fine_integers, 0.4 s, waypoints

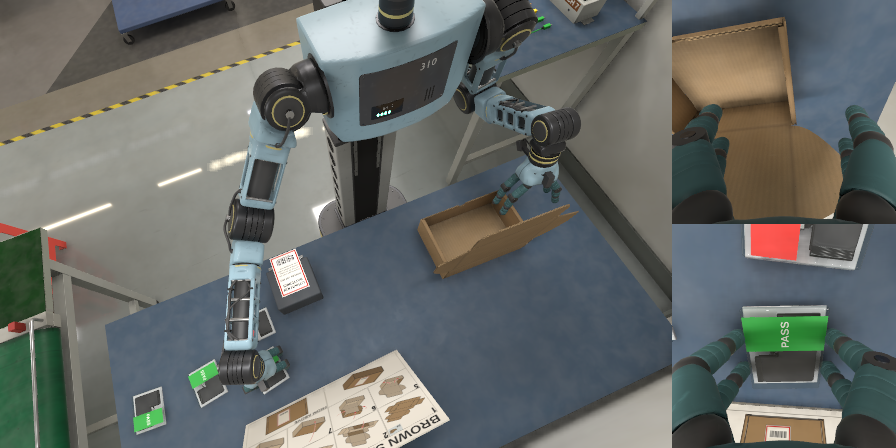R 454 -510 822, 0 0 -100, -16 99 0, 71, tips 19 -43 131, 19 45 131, -19 45 131, -19 -42 131. L 342 254 967, 27 -3 -96, 18 98 1, 112, tips 19 66 132, 19 -66 131, -19 -66 131, -19 66 131. Base. Camera 569 -292 1811, -39 9 -92, 38 92 -7
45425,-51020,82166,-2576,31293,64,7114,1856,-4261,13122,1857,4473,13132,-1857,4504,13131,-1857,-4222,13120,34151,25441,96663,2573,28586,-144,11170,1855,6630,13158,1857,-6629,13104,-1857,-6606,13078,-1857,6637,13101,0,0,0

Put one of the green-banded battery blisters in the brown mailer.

42054,-36930,87416,-1749,31371,52,5610,1856,-3462,13121,1857,3002,13112,-1857,3093,13119,-1857,-2827,13010,34122,25474,96665,2572,28581,-156,11170,1855,6625,13161,1857,-6621,13111,-1857,-6566,13074,-1857,6629,13107,-19,17,0
